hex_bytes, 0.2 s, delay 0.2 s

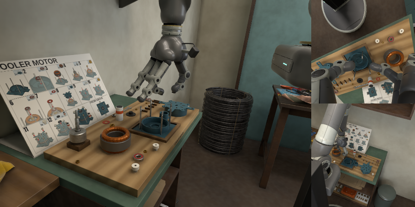R 49 185 630, 1 100 0, -79 0 -61, 36, tips 0 -32 158, 30 121 160, 0 27 160, -30 121 160. Camera 379, 2 34 94, 100 -6 0

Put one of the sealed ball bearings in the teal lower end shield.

8959488F27F280B89FC8180082D7F880080080080081180B800800800
